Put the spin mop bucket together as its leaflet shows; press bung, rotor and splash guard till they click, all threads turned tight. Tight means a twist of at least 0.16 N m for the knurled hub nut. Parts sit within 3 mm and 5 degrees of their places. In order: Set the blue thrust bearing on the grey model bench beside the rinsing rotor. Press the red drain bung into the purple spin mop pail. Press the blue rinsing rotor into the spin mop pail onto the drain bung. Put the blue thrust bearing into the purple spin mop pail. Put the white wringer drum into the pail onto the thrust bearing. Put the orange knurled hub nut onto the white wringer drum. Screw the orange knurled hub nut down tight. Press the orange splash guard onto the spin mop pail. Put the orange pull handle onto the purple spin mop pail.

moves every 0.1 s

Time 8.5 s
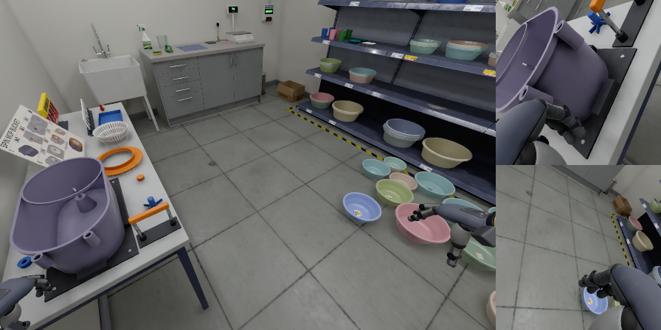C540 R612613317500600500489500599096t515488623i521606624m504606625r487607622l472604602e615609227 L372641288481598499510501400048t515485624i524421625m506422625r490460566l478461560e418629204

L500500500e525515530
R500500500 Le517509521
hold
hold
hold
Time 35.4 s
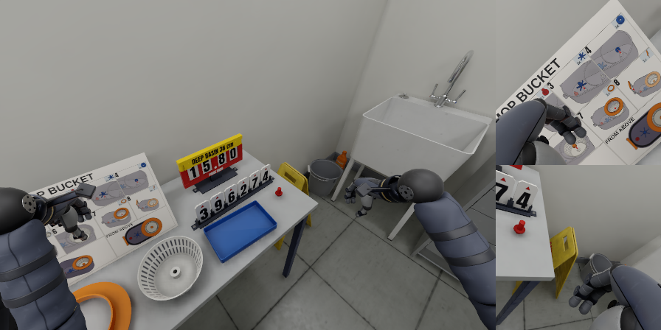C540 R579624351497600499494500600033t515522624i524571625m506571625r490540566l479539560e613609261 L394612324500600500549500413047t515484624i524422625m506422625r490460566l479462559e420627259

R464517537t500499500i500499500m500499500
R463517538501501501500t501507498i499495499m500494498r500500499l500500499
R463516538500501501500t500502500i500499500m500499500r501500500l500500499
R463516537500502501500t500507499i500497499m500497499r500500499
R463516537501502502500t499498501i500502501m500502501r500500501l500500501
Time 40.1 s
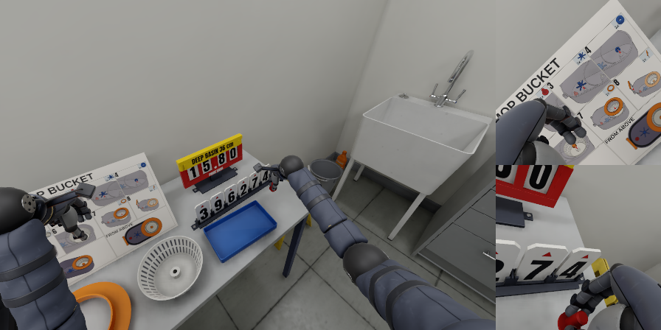C540 R523648395493600500497500600007t515536624i524558625m506558625r490540559l479540554e564612299 L394612324500600500549500413047t515484624i524422625m506422625r490460566l479462559e420627259

R455477478500496500500t502513496m499493497l500501498e494498503
R455477477500496501500i499493498r500501498e493495506
R455477477499496501500e489494507
R456476478499496500500r500501499l500501499
R455477477500495500500
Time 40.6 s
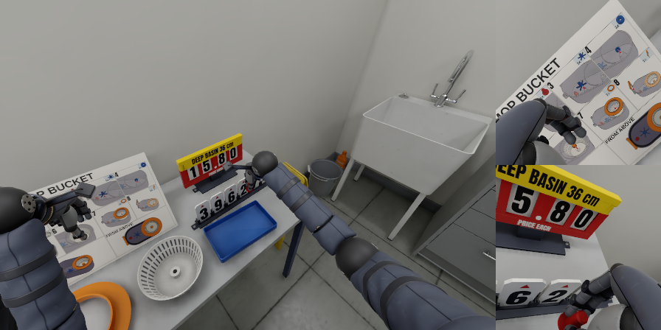C540 R499635382493600500490500599006t515536624i524557625m506557625r490541557l478541552e558609302 L394611324500600500549500413047t515484624i524422625m506422625r490460566l479462559e420627259

R455476477500495500500
R455478477499496500500r499501499
R454478478500496500500
R454479477500496500500e473489505
R454479477500496500500e479482511
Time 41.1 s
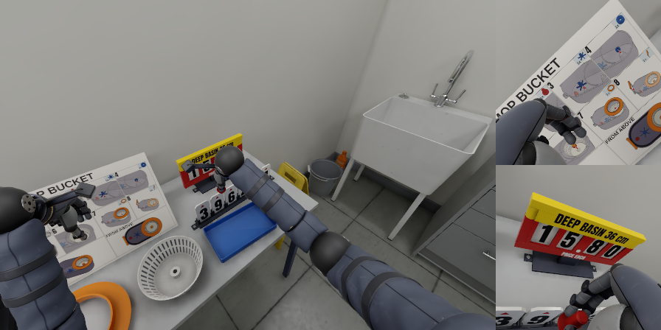C540 R474623370493600499482499598006t515536624i524557625m506557625r490542556l478542551e544606304 L394612324500600500549500413047t515484624i524422625m506422625r490460566l479462559e420627259

R461480480500496500500e486477514
R473483486499497500500e492478514
R485487492e496485509
R495494497e499494504
hold
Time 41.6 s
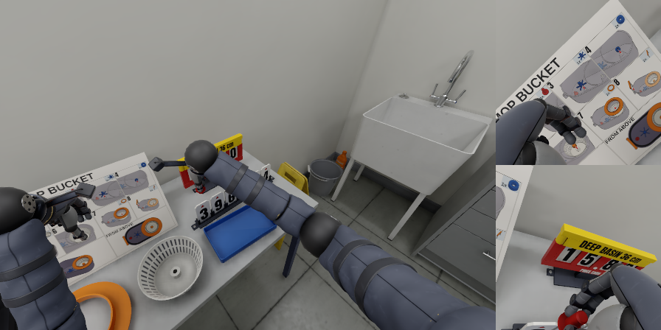C540 R461615363493600499477500597006t515536624i524557625m506557625r490542556l478542551e539597309 L394612324500600500549500413047t515484624i524422625m506422625r490460566l479462559e420627259

hold
Rt500513496m500493497r500501500
R500500500 B500500501
B500500505
B500500510
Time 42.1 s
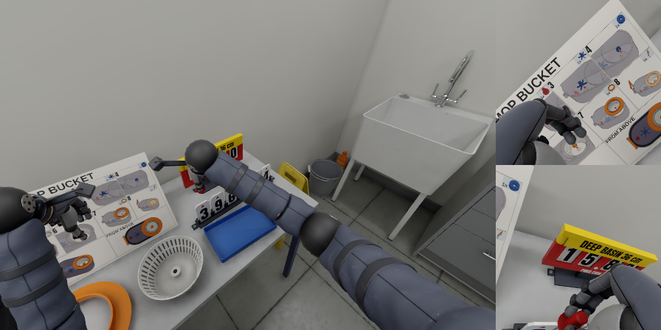C540 R461616363493600498477500597006t515536624i524557625m506557625r490543556l478542551e539597309 L394611324500600500549500413047t515484624i524422625m506422625r490460566l479462559e420627259

B500500516
B500500521
B500500527
R499500499 L499500499 B500500531
B500500536
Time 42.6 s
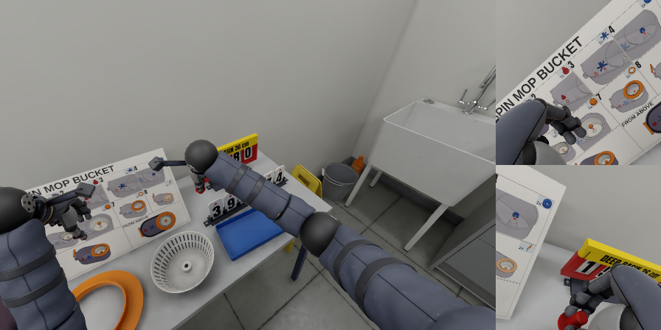C540 R461615363493600498477500597006t515536624i524557625m506557625r490543556l478542551e539597309 L394611324500600500549500413047t515484624i524422625m506422625r490460566l479462559e420627259

B500500541
B500500546
B500500550
R499499500 B500500554
B500500558
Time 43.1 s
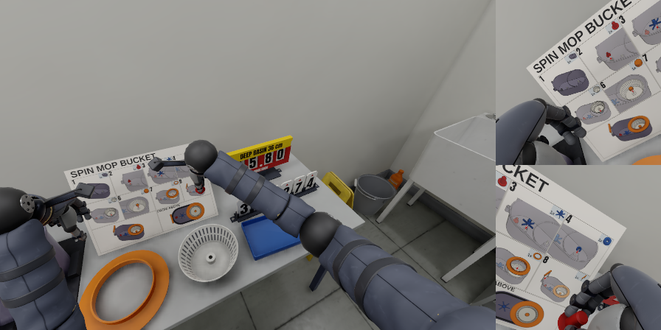C540 R460616363493600498477500597006t515536624i524557625m506557625r490543556l478542551e539597309 L394612324500600500549500413047t515484624i524422625m506422625r490460566l479462559e420627259

L500500499 B500500562
B500500566
B500500569
R500500499 B500500572
B500500575
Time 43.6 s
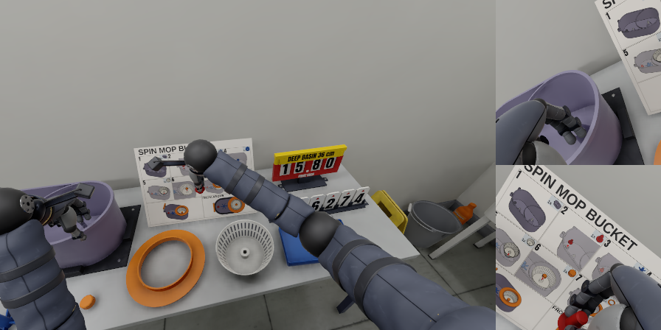C540 R460615363493600498477500597006t515536624i524557625m506557625r490543556l478542551e539597309 L394612323500600500549500413047t515484624i524422625m506422625r490460566l479462559e420627259

B500500578
B500500580
R499500500501499500500 L499499499 B500500582
B500500583
B500500585
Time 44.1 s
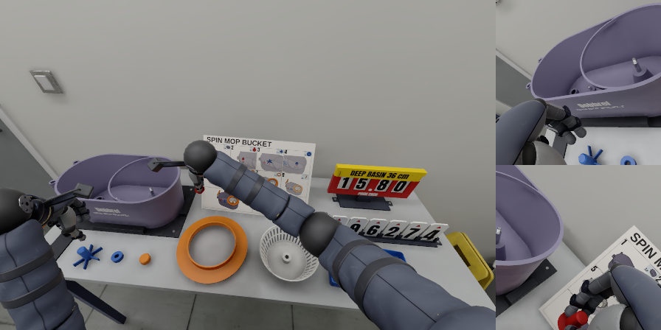C540 R460616363493600499477499597006t515536624i524557625m506557625r490543556l478542551e539597309 L394611323500600500549500413047t515484624i524422625m506422625r490460566l479462559e420627259

B500500586
B500500586
B500500586
Rt502513495m500492496 B500500587
B500500587
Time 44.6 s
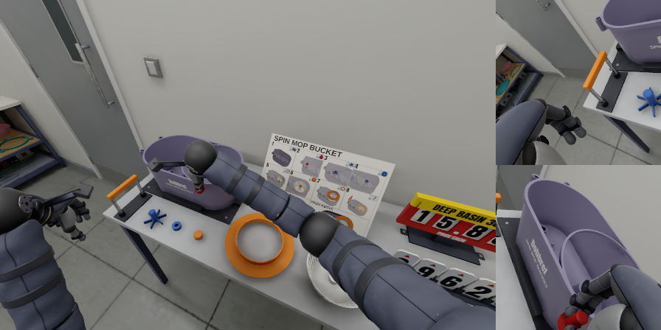C540 R460616363493600499477499597006t515536624i524557625m506557625r490543556l478542551e539597309 L394611323500600500549500413047t515484624i524422625m506422625r490460566l479462559e420627259

B500500586
B500500585
R501499499 B500500583
B500500581
L501500500 B500500580
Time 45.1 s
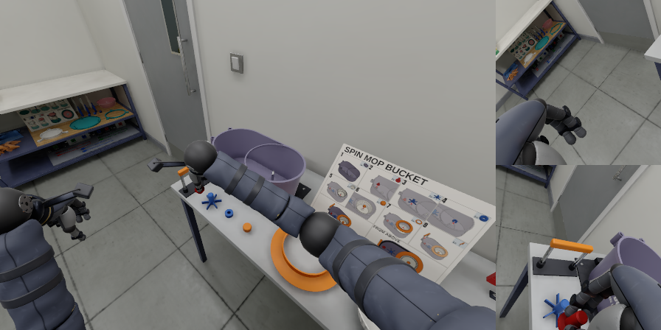C540 R460615363493600499477499597006t515536624i524557625m506557625r490543556l478542551e539597309 L394611323500600500549500413047t515484624i524422625m506422625r490460566l479462559e420627259

B500500578
B500500575
B500500571
B500500568
B500500565
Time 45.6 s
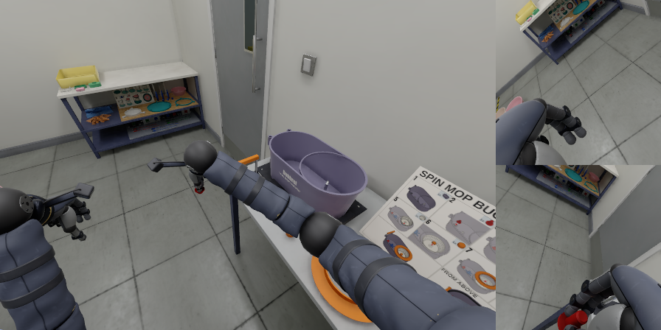C540 R460615363493600499477499597006t515536624i524557625m506557625r490543556l478542551e539597309 L394612323500600500549500413047t515484624i524422625m506422625r490460566l479462559e420627259

R501500500 B500500562
B500500558
B500500553
B500500548
B500500544
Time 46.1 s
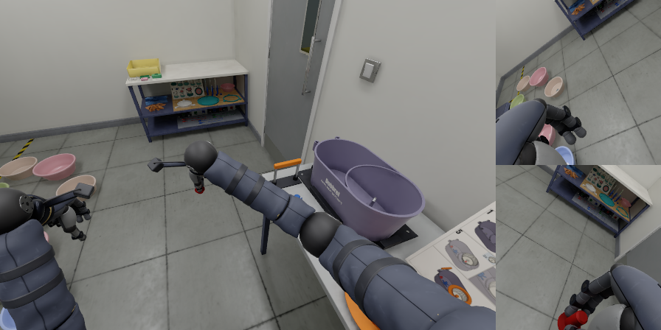C540 R460616363493600499477499597006t515536624i524557625m506557625r490543556l478542551e539597309 L394612323500600500549500413047t515484624i524422625m506422625r490460566l479462559e420627259

B500500540
R501500500 L501500501 B500500535
B500500530
B500500525
R501499500 L501499500 B500500520
